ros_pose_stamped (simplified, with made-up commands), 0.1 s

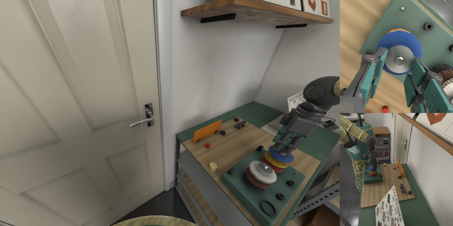R 631 -170 200, 1 0 -100, -99 12 -1, 38. Camera 125 47 562, 70 45 -56, 54 -84 0
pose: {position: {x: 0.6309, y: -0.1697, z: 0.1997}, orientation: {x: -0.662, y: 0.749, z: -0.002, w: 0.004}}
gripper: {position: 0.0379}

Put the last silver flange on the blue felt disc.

pose: {position: {x: 0.6284, y: -0.1699, z: 0.1919}, orientation: {x: -0.720, y: 0.693, z: -0.002, w: 0.004}}
gripper: {position: 0.0281}
